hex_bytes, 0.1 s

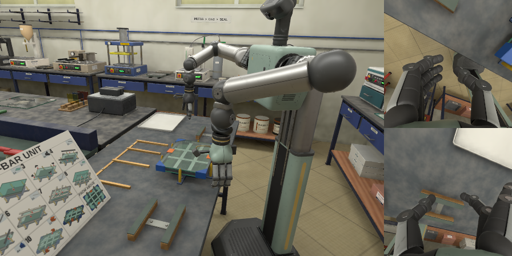R -7 469 1452, 1 100 0, -16 0 99, 50, tips 0 -35 145, 23 102 130, 0 33 147, -23 100 131. L 106 467 714, 1 100 -1, -15 1 99, 20, tips 0 20 145, 23 -18 147, 0 -18 147, -23 -18 147. Base. Camera 1456, 1 36 93, 100 -3 0

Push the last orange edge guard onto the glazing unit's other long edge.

8008008008008008009A4800800800800800800800800800800800800800800800800800800D6B800800800800800800800800800800800800800800800
